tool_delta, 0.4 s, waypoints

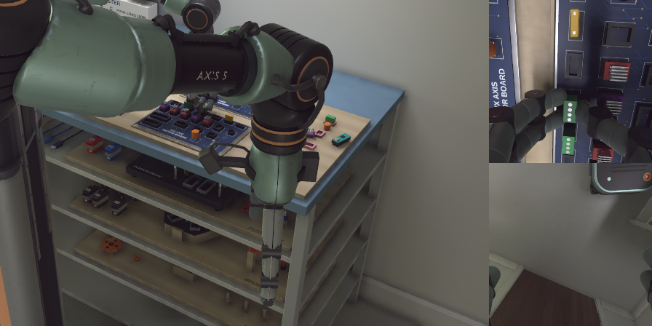R 59 515 599, 0 100 0, 0 0 100, 126, tips 0 -75 146, 12 74 147, -12 74 147. L -49 757 1374, 4 100 6, -49 7 -87, 6, tips 0 12 145, 12 -11 146, -12 -12 146. Base. Camera 1584, 4 55 83, 100 -6 0

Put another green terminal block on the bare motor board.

R501500500500500500500 L499502509500500500494t500480489i500516493m500515493 B499500500
